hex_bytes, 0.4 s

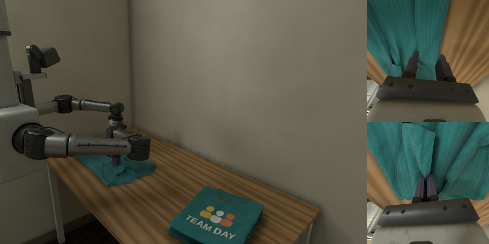R -359 636 1268, 0 100 0, 61 0 79, 4. L -399 558 1496, 0 100 0, 84 0 55, 40. Base. Camera 690, 1 29 96, 100 -3 0

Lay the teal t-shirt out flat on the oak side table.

7FC81994F82B806801F5780080080080080080093E800800800
